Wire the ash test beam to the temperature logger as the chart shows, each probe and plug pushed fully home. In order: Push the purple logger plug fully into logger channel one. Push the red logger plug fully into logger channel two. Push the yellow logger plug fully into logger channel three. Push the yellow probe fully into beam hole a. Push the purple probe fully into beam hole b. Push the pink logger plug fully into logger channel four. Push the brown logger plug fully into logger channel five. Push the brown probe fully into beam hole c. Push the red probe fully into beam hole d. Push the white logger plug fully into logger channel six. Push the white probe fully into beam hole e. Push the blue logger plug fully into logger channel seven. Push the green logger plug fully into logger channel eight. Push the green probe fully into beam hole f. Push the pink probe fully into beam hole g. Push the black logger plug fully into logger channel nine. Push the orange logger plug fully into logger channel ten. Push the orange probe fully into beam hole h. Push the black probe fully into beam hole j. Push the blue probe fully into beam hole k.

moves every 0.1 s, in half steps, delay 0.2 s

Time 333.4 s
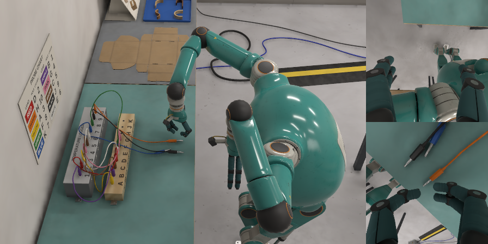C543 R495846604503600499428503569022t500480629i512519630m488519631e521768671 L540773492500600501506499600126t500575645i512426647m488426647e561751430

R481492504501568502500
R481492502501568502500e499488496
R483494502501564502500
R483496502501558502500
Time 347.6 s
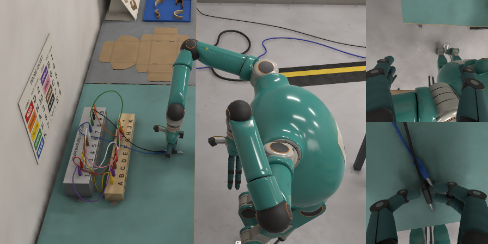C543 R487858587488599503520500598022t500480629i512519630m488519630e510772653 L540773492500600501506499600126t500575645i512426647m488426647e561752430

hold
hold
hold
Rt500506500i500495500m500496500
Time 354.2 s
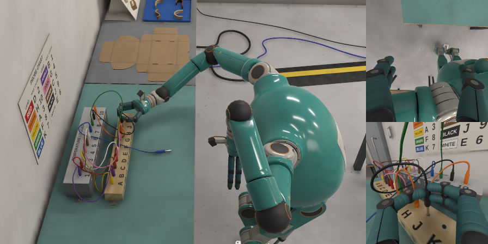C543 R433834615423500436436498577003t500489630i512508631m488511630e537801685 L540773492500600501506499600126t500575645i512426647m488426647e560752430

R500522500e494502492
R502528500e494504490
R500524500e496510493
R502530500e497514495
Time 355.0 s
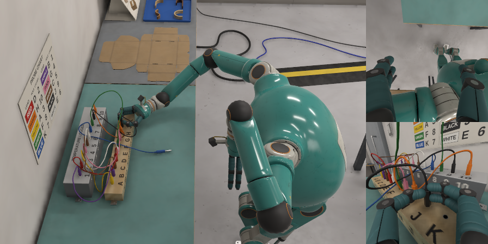C543 R433840616424499436436498576003t500489630i512508631m488511630e535804682 L540773492500600501506499600126t500575645i512426647m488426647e561752430

R500526500503500497500
hold
hold
R502518500t500518486i500485490m500484491
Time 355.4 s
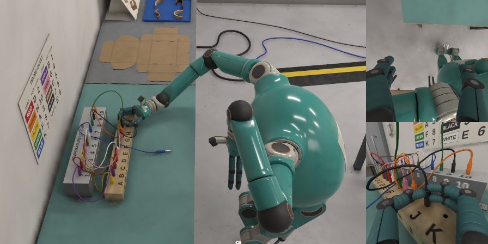C543 R433840616424498435436498576003t500489630i512508631m488511630e535804682 L541773492500600501506499600126t500575645i512426647m488426647e561752430

R500510500t500508494i500495495m500493496
R500504500t500495500i500507499m500504499
R500502500t500491500i500511500m500508500
R500500500t500489501i500512501m500509501
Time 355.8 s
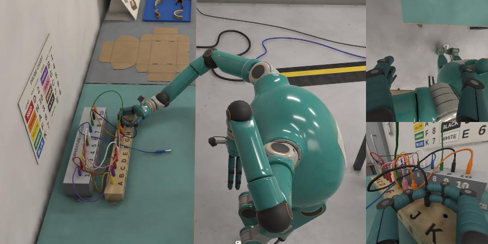C543 R433840616424500436436498576005t500489629i512509630m488512630e536804683 L540773492500600501506499600126t500575645i512426647m488426647e561752430

Rt500492500i500507501m500507501
Rt500497500m500503501
R502500500
R509500506t500501500m500499500
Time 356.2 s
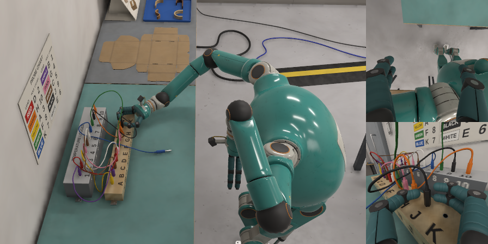C543 R433840616424500436436498576024t500479629i512520631m488520631e536803683 L540773492500600501506499600126t500575645i512426647m488426647e561752430

R517496514m500499500
R528488527500500498500
R539476536503500495500
R550458541511502488500
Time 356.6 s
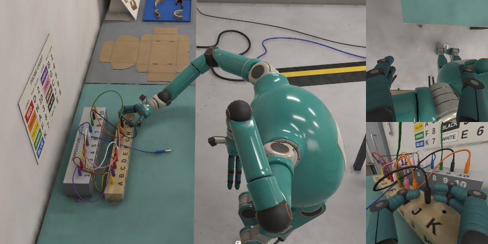C543 R436839619423501436436498577023t500479629i512520631m488519631e539801686 L540773492500600501506499600126t500575645i512426647m488426647e561752430

R556442542519502480500
R556432532531502475500
R554432513542502471500
R548446487546498470500e530402505 Le500500502
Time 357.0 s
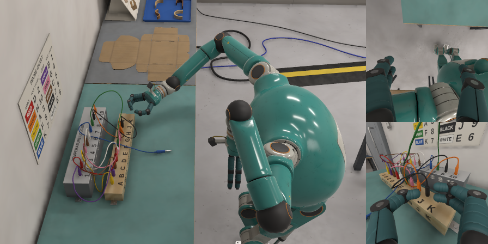C543 R448828627424520439437496577023t500479629i512520631m488519631e552783696 L540773492500600501506499600126t500575645i512426647m488426647e561752430

R544464463546496472500e504432493
R541480442544494470500
R541494425544498461500
R541502415540504452500
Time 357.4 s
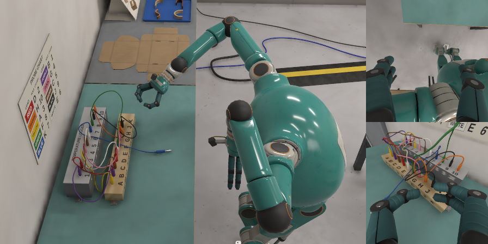C543 R458820621433555450433485573023t500479629i512520631m488519631e554769695 L540773492500600501506499600126t500575645i512426647m488426647e561752430

R539510417536514447500
R535516422529524447500e389482413
R530520429523534448500
R527528439519542449500
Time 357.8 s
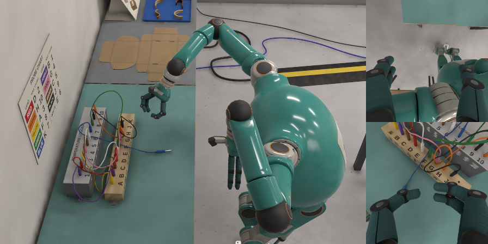C543 R467822603457586473435491576023t500479629i512520631m488519631e533766682 L540773492500600501506499600126t500575645i512426647m488426647e561752430

R523540448515546454500
R517548457514546460500
R513554464513546464500
R511556472509538471500
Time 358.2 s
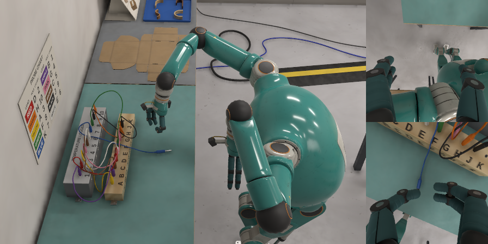C543 R472830592484598493462500593023t500479629i512520631m488519631e516766662 L540773492500600501506499600126t500575645i512426647m488426647e561752430

R510548478505528481500
R508534485502516490500
R503516495501506496500
hold
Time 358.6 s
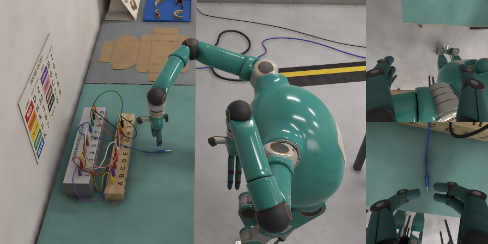C543 R475840587500600500484500599023t500479629i512520631m488519631e510772653 L540773492500600501506499600126t500575645i512426647m488426647e561752430

R500500500
hold
hold
R500518500
R500538500500498500500
